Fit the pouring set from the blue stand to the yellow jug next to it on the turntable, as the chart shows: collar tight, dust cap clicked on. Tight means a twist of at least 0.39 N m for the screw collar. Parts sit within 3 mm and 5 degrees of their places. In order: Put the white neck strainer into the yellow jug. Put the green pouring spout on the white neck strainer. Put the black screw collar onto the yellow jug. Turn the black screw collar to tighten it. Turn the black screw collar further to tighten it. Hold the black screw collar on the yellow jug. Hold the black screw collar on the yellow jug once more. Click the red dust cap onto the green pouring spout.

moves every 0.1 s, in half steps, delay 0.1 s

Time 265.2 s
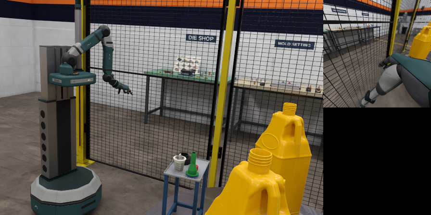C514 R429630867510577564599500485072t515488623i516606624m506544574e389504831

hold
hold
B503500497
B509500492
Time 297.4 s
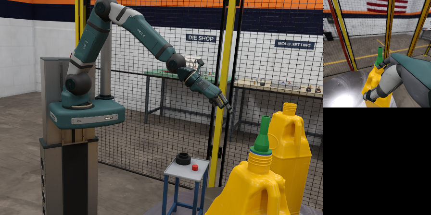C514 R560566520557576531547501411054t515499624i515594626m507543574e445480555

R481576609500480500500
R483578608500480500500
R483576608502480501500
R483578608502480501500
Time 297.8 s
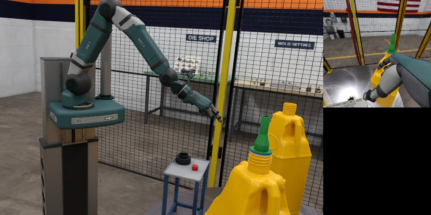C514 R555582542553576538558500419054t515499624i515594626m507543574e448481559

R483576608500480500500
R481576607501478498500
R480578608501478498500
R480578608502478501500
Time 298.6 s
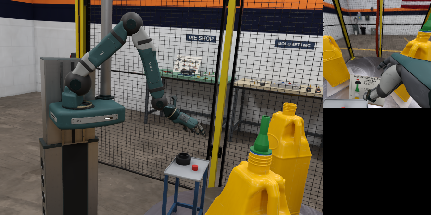C514 R546615587539576552580500440054t515499624i515594626m507543574e470495572

R481578607500478500500
R482578605500478500500
R485578604500478500500
R488580604501478498500
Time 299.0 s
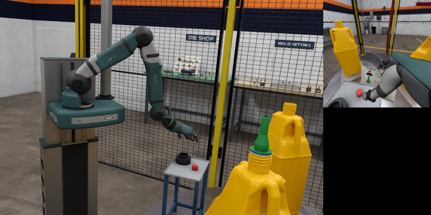C514 R542631609529576558589500454054t515499624i515594626m507543574e480508584

R490580601501480498500
R495580594502482501500
R500574583502486501500
R504562564500488500500
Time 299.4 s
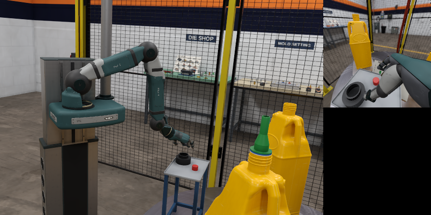C514 R540649630521576562595500468054t515499624i515594626m507543574e485524597

R505546545500492500500
R503524524
hold
hold
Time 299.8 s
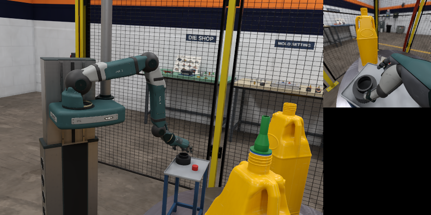C514 R540659640516576563597501474054t515499624i515594626m507543574e486535604

hold
hold
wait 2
R504514512501498498500t500506500i500496500
R507528525500496497500
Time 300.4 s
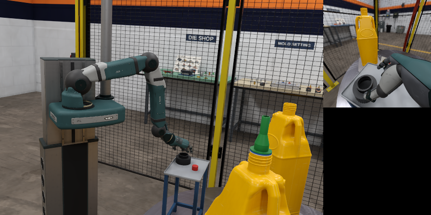C514 R540659640517575564597501474054t515499624i515594626m507543574e486535604

R509534529498494499500t500506500
R508532527t500506500i500496500
R504528522500496500500t500506500i500496500
R503524520t500505500
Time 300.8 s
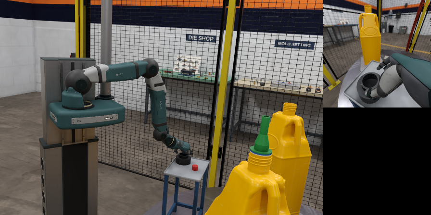C514 R542666646515575564597500478044t515507624i515589626m507543574e487542606

R504516515t500505500i500496500
R503512510t500504500i500496500
R501506506500500500500t500499500i500496500
Ri500496500
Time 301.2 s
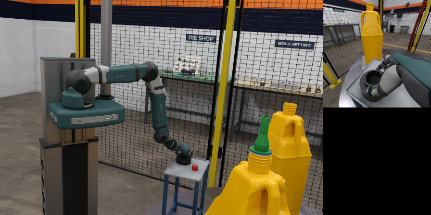C514 R543670649514575564598500479037t515512624i515584626m507543574e487547608

Rt500502500i500498500
Rt501509500i501493500m500500498
Rt501516499i501487499m500500497
Rt501516498i501485498m500500497
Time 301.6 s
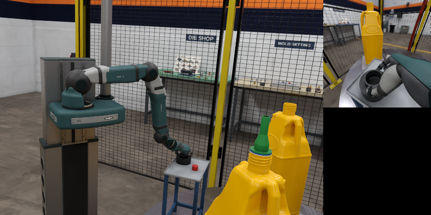C514 R543670649514575564598500479035t515512624i515582626m507543573e487547608

Rt501516498i501484498m500500497
Rt501516498i501483498m500500497
R501496498m500500497
R500476497m500500497
R500450493
R506424482501504498500t501517498m500500497
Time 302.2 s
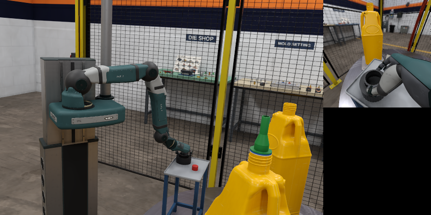C514 R543668649514575564598500479034t515513624i515581625m507543568e487545608

R509408467500506500500
R511398449500510500500m500500497
R517396434500512500500
R520400423500514500500
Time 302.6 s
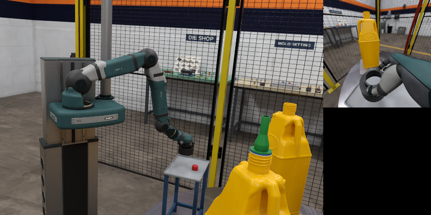C514 R545649642517575564597500474034t515513624i515581625m507543565e484528602

R523404416500516500500m500501499
R524406411500518500500
R523408409500518500500
R524410407500518500500
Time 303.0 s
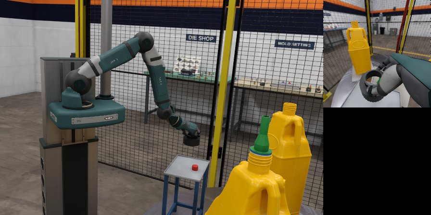C514 R549629625525575561593499463034t515513624i515581625m507544563e479509591

R525412405500520500500
R527412404499520502500
R527412404499520502500
R525414402500520500500
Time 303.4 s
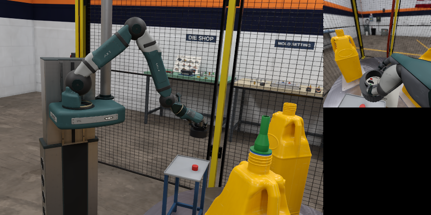C514 R555610605533575557587500451035t515513624i515581625m507544563e470496579

R525414402500520500500
R526416401498518499500
R526416401498518499500
R526416401500518500500
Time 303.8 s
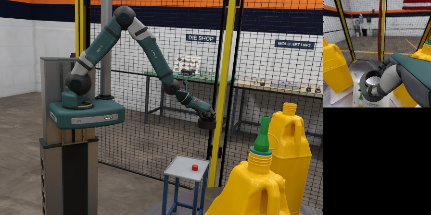C514 R561592585541575552579500439035t515513624i515581625m507544563e459486570

R524416400500518500500
R526416398500518500500
R524416400500518500500
R524418400500518500500
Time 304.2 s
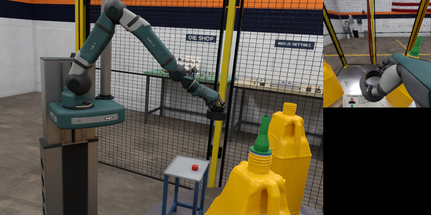C514 R566574565547575546570500429035t515513624i515581625m507544563e451482564

R524416400500516500500
R526418398498516499500
R526420398498516499500
R525422395500516500500
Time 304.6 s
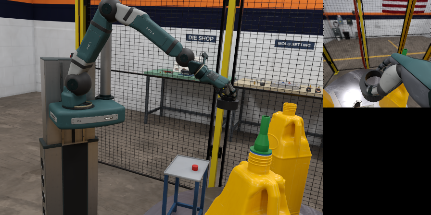C514 R572559547552575541562500421035t515513624i515581625m507544563e447480560

R525426395500516500500
R526430391500516500500
R527436386498516499500
R527448382498516499500
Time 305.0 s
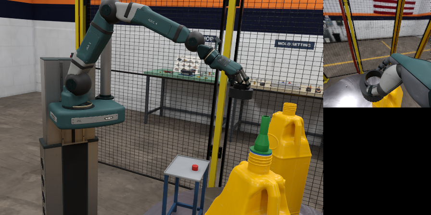C514 R578540522556575534551500414035t515513624i515581625m507544563e450482555

R528464380500516500500
R530488379500516500500
R528510380500514497500
R522534400500512497500
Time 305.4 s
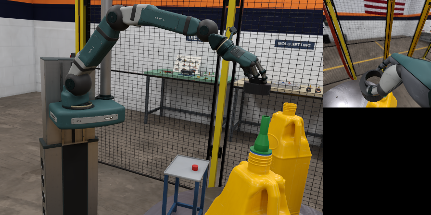C514 R584533501559576528542500409035t515513624i515581625m507544563e459490546

R516550426500508497500
R508552457498506499500
R502544480
R499526492
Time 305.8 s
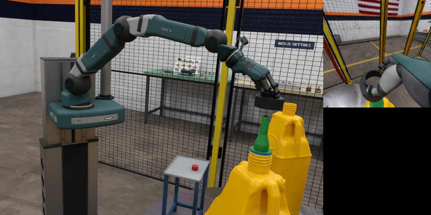C514 R589542481561576523535500406035t515513624i515581625m507544563e467499538

hold
R498502499
hold
R499500502
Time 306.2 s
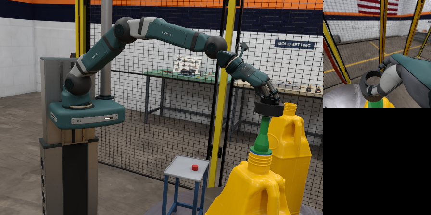C514 R589545480562575522534500406035t515513624i515581625m507544563e467500537

hold
hold
hold
R497516500501502498500
R494536501
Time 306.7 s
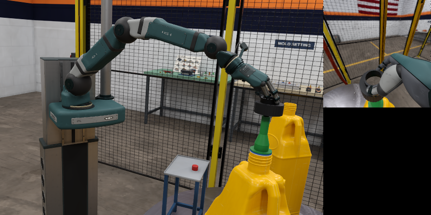C514 R589545480562575522534500406035t515513624i515581625m507544563e467499537

R496554502503502500500
R499566502
R500572500500500500500
R498572499
